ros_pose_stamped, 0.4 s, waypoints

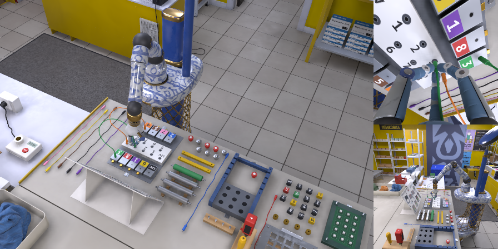R 524 148 909, 3 -5 -100, 51 -86 6, 8, tips 0 -12 146, 10 6 147, -10 6 147. Base. Camera 1536 928 2382, -62 -29 -72, -46 88 4
pose: {position: {x: 0.5239, y: 0.1483, z: 0.9086}, orientation: {x: 0.965, y: 0.262, z: 0.008, w: 0.030}}
gripper: {position: 0.0076}
thumb: {thumb_x: 0.0000, thumb_y: -0.0117, thumb_z: 0.1464}
index: {index_x: 0.0103, index_y: 0.0058, index_z: 0.1469}
middle: {middle_x: -0.0103, middle_y: 0.0058, middle_z: 0.1470}
base: {forward: 0.0000, left: 0.0000, turn_left: 0.000}

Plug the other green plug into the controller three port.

pose: {position: {x: 0.5247, y: 0.1510, z: 0.9046}, orientation: {x: 0.965, y: 0.262, z: 0.008, w: 0.031}}
gripper: {position: 0.0000}
thumb: {thumb_x: 0.0000, thumb_y: -0.0049, thumb_z: 0.1437}
index: {index_x: 0.0012, index_y: 0.0012, index_z: 0.1430}
middle: {middle_x: -0.0016, middle_y: 0.0005, middle_z: 0.1427}
base: {forward: -0.0001, left: 0.0002, turn_left: 0.000}
